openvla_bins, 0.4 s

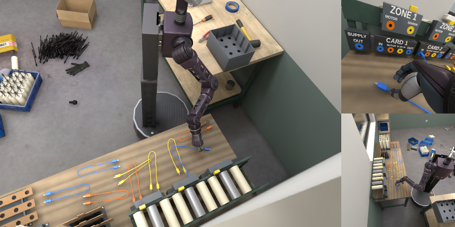R 199 204 1543, 36 49 80, -8 87 -49, 22, tips 12 22 104, 20 56 105, 5 56 105, -9 34 55, -18 33 49. Base. Camera 2232, 8 -48 -87

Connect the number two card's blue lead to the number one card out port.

136 131 134 128 128 128 70 128 128 128 128 128 128 128 128 128 128 128 128 128 128 128 128 128 128
